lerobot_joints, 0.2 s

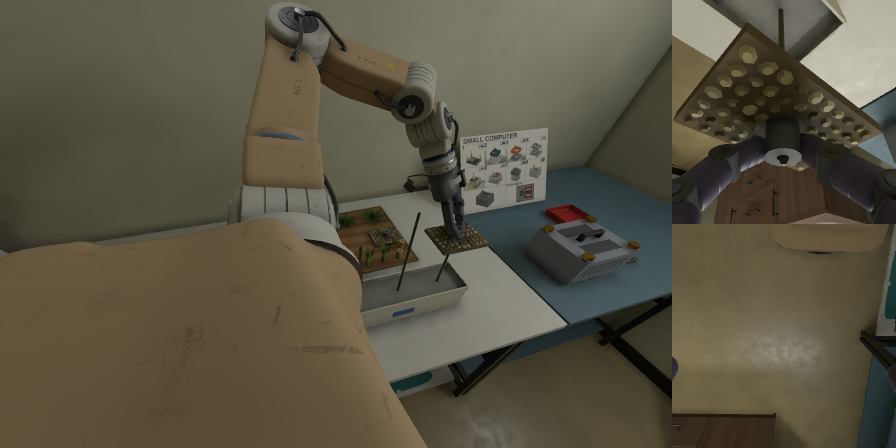R joints 126 22 -103 104 -84 32 80, 366 -182 307, 0 0 -100, 0 100 0, 126, tips 0 -74 146, 0 74 147. L joints -10 117 1 113 -37 25 -2, 394 411 258, 35 -35 -87, 70 71 0, 15, tips 0 16 145, 0 -16 146. Torso joints 516. Base. Head 77 40. Camera 39 84 615, 17 74 -65, 97 -23 0
{"right_j1.pos": 126.4, "right_j2.pos": 22.1, "right_j3.pos": -102.6, "right_j4.pos": 103.7, "right_j5.pos": -83.6, "right_j6.pos": 31.9, "right_j7.pos": 79.8, "right_grip.pos": 100, "right_thumb_x.pos": 0.0, "right_thumb_y.pos": -74.4, "right_thumb_z.pos": 146.1, "right_index_x.pos": 0.0, "right_index_y.pos": 73.7, "right_index_z.pos": 146.7, "left_j1.pos": -10.2, "left_j2.pos": 117.5, "left_j3.pos": 1.1, "left_j4.pos": 112.7, "left_j5.pos": -36.6, "left_j6.pos": 25.1, "left_j7.pos": -2.4, "left_grip.pos": 12, "left_thumb_x.pos": 0.0, "left_thumb_y.pos": 15.5, "left_thumb_z.pos": 145.4, "left_index_x.pos": 0.0, "left_index_y.pos": -16.1, "left_index_z.pos": 146.0, "t1.pos": 516.4, "forward.pos": 0.0, "left.pos": 0.0, "turn_left.pos": 0.0, "pan.pos": 76.9, "tilt.pos": 40.4}

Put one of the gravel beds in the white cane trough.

{"right_j1.pos": 126.4, "right_j2.pos": 22.1, "right_j3.pos": -102.6, "right_j4.pos": 103.7, "right_j5.pos": -83.6, "right_j6.pos": 31.9, "right_j7.pos": 79.8, "right_grip.pos": 100, "right_thumb_x.pos": 0.0, "right_thumb_y.pos": -74.4, "right_thumb_z.pos": 146.1, "right_index_x.pos": 0.0, "right_index_y.pos": 73.6, "right_index_z.pos": 146.8, "left_j1.pos": -16.6, "left_j2.pos": 114.9, "left_j3.pos": 1.3, "left_j4.pos": 112.7, "left_j5.pos": -33.3, "left_j6.pos": 20.1, "left_j7.pos": -4.6, "left_grip.pos": 0, "left_thumb_x.pos": 0.0, "left_thumb_y.pos": 1.8, "left_thumb_z.pos": 139.6, "left_index_x.pos": 0.0, "left_index_y.pos": 5.1, "left_index_z.pos": 136.7, "t1.pos": 516.4, "forward.pos": 0.0, "left.pos": 0.0, "turn_left.pos": 0.0, "pan.pos": 76.8, "tilt.pos": 40.5}
